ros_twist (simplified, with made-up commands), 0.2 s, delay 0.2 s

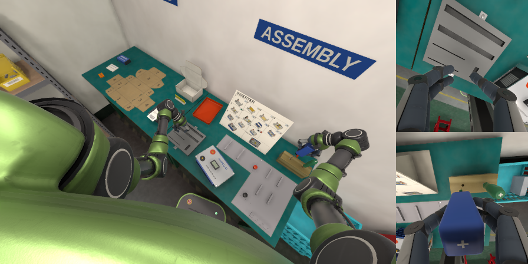R 610 -435 235, 0 0 -100, -32 -95 0, 36, tips 0 -27 144, 12 26 146, -12 26 146. L 517 305 149, 0 -1 -100, 5 -100 1, 30, tips 0 24 146, 12 -23 146, -12 -23 146. Base. Camera 97 22 1015, 45 18 -87, 36 -93 0

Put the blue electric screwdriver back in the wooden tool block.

right_twist: {linear: {x: 0.002, y: 0.000, z: 0.002}, angular: {x: -0.01, y: 0.00, z: -0.02}}
right_gripper: {position: 0.021}
right_thumb: {thumb_x: 0.000, thumb_y: 0.000, thumb_z: 0.000}
right_index: {index_x: 0.000, index_y: 0.000, index_z: 0.000}
right_middle: {middle_x: 0.000, middle_y: 0.000, middle_z: 0.000}
left_twist: {linear: {x: 0.000, y: 0.000, z: 0.000}, angular: {x: 0.00, y: 0.00, z: 0.00}}
left_gripper: {position: 0.030}
left_thumb: {thumb_x: 0.000, thumb_y: 0.000, thumb_z: 0.000}
left_index: {index_x: 0.000, index_y: 0.000, index_z: 0.000}
left_middle: {middle_x: 0.000, middle_y: 0.000, middle_z: 0.000}
cmd_vel: {linear: {x: 0.000, y: 0.000}, angular: {z: 0.00}}
